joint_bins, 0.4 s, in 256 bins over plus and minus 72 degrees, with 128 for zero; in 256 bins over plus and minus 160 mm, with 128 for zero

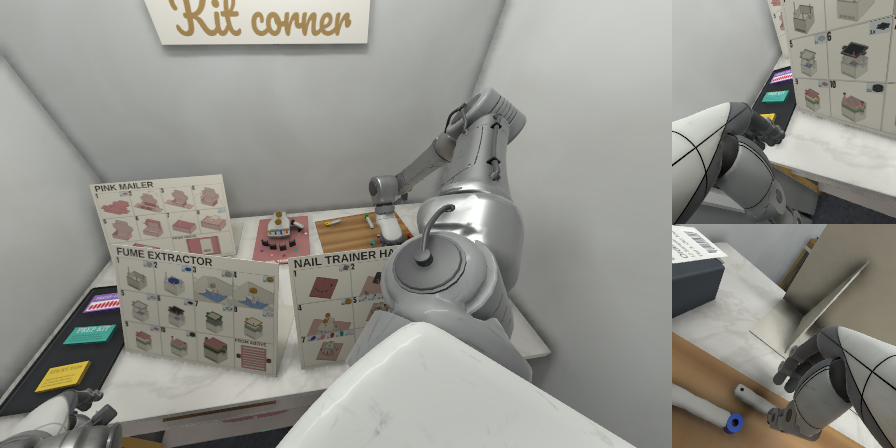R joints 61 100 -119 84 -47 72 10, 273 -606 59, 0 0 -100, -76 65 0, 27, tips 15 29 134, 26 73 136, 7 73 135, -11 43 71. L joints 13 9 -33 138 -9 -114 34, 468 134 133, 0 0 -100, -100 0 0, 104, tips 9 10 133, 25 -112 135, 6 -113 135, -11 -113 131. Torso joints 793. Base. Head -53 41. Camera 104 -70 660, 45 -60 -66, -80 -61 0

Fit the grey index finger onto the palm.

122 123 127 124 132 123 124 67 128 128 128 128 128 128 128 128 128 128 128 128 128 128 128 128 128 128 128 255 128 128 128 128 128 128 128 128 128 128 128 128 128 128 128 128 128 128
